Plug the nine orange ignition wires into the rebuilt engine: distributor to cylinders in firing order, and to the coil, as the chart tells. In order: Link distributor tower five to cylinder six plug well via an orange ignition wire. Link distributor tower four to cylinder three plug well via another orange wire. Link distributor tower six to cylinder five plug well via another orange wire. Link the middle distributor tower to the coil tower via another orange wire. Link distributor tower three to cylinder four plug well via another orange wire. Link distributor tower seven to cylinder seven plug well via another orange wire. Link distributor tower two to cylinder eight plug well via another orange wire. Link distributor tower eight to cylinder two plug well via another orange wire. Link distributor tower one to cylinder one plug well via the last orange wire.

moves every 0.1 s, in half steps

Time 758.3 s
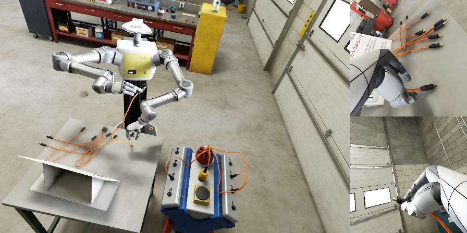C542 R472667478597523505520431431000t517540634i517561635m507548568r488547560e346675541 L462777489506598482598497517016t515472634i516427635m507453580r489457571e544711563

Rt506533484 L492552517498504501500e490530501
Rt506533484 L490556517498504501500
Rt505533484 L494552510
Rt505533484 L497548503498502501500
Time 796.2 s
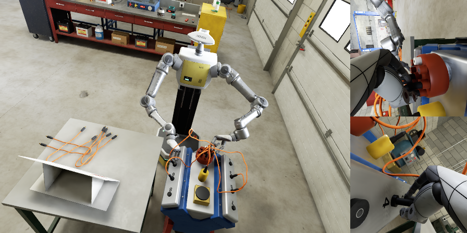C542 R535796463489579439550451428015t515529634i517573636m507547580r489544571e477768583 L605777481455561435584504446016t515472634i516427635m507453578r489456571e695731570

R509482518 L512488524m500500502
R513472528 L521478532
R512458532500498500500 L521462534
R506448530505496503500 L520442528
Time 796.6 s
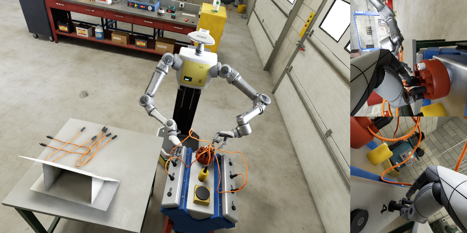C542 R537790468490579439550451429015t515529634i517573636m507547580r489544571e474768584 L609772487456561435584504447016t515472634i516427635m507453580r489456571e700727575

R500446523510492508500 L515426519e521456509
R496456517518488514500 L512414505e512452497
R495466514523482519500 L508414498502500499500e507456494
R492472510526480520500 L505416495506500498500e498462486
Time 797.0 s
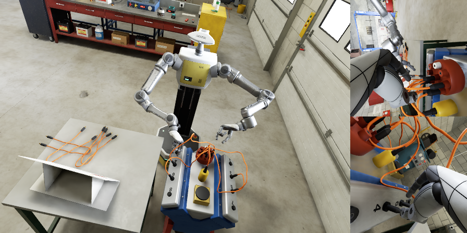C542 R537782471486584448562466429015t515529634i517573636m507547580r489544571e465755577 L611755488456562435585504447016t515472634i516427635m507453580r489456571e704717576

R492472510526480522500 L500422492512498499500e493466481
R493472512528480522500 L494432491520496497500e484466471
R493472512528478522500 L487440491526492495500e475460461
R492474510528478522500 L485442489531492492500
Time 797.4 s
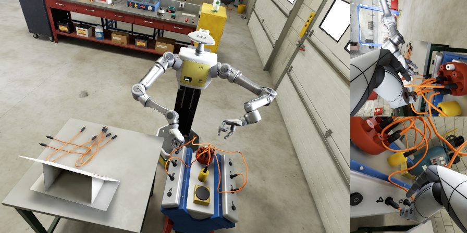C542 R535777474478590461576491435015t515529634i517573636m507547580r489544571e460735568 L610742486460572444587510451016t515472634i516427635m507453580r489456571e702709571

R492474510528480522500 L483442490533490491500
R492472510528480522500 L483442490530490490500
R494472510528480522500 L482446488530490490500
R495474512528480522500 L480446489530490488500
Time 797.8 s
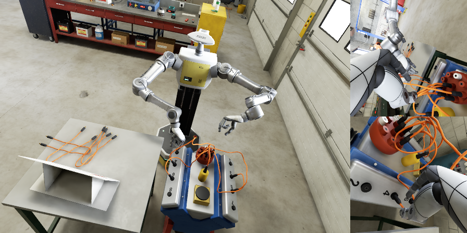C542 R533772476468591475584515448015t515529634i517573636m507547580r489544571e462717561 L608731483468586460591515460016t515472634i516427635m507453580r489456571e695701563

R495474512526480520500 L476452486529490486500
R493472512526480520500 L468458479529488484500
R489462520521484517500 L460468475529488484500
R485446529515490511500 L456474474527486483500
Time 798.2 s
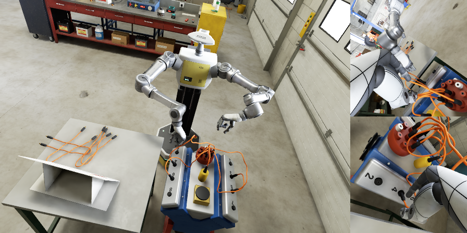C542 R531766479458590484587534463015t515529634i517573636m507547580r489544571e467706556 L602724479480595478595513471016t515472634i516427635m507453580r489456571e684695552

R477430537510496506500 L452476473524486481500
R472418544505498503500e471448514 L451476471524486479500e406464450
R469412547e461446525 L451478471524484479500e401462453
R465414546501502498500e460448527 L454480473522484480500
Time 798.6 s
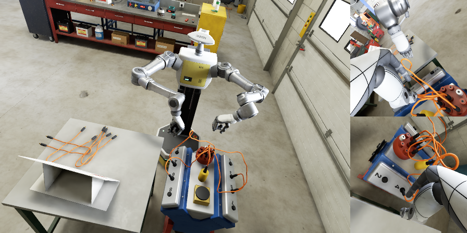C542 R527751487457589485587536466015t515529634i517573636m507547580r489544571e460695559 L594720474493599493598506481016t515472634i516427635m507453580r489456571e666687542

R458418544505502495500e457458532 L461484477516486483500
R446418539508502490500 L471488483511490487500
R435424536511502485500 L483492492506494490500
R429428535512502482500 L494496500
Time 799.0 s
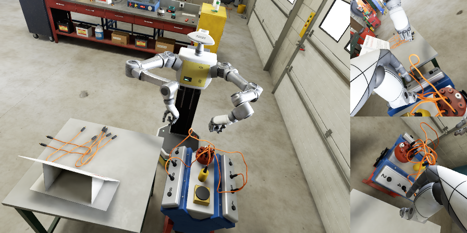C542 R514734496465593490589531467015t515529634i517573636m507547580r489544571e449686568 L588718470503600504599497489016t515472634i516427635m507453580r489456571e652683537

R421438537512502482500
R414450537514502482500
R409464538513502480500
R403476540513502480500
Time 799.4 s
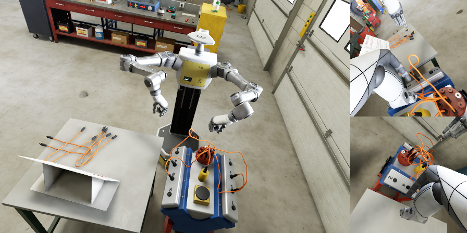C542 R497724504477597498593521469015t515529634i517573636m507547580r489544571e438684579 L588718470503600503599497489016t515472634i516427635m507453580r489456571e652683537

R401482542513502480500e456502555
R400484543514502482500e462498553
R400484545512502482500e466498552
R402484544512502482500
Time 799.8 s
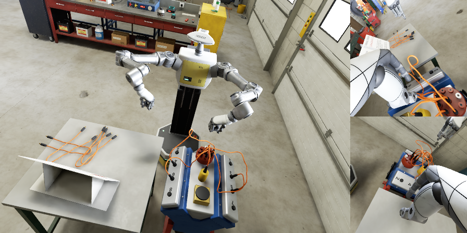C542 R477721512491599507595511471015t515529634i517573636m507547580r489544571e428683592 L588718470503600503599497489016t515472634i516427635m507453580r489456571e652683537

R403486542514502482500
R405486539514502482500
R416490536512502484500
R439492528510502489500
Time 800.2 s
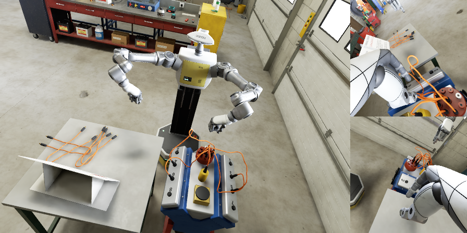C542 R459719520503599515596501471015t515529634i517573636m507547580r489544571e423684601 L588718470503600503599497489016t515472634i516427635m507453580r489456571e652683537

R463496518507502494500
R486496508
R497498503
hold
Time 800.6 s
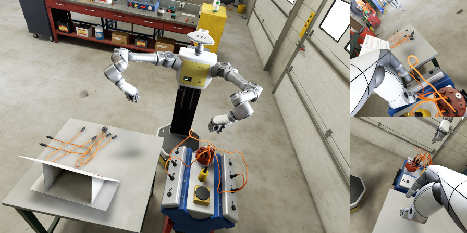C542 R456718521505598517595500470015t515529634i517573636m507547580r489544571e423684602 L588718470503600503599497489016t515472634i516427635m507453580r489456571e652683537

hold
hold
R503498503
R507498502 L505498505
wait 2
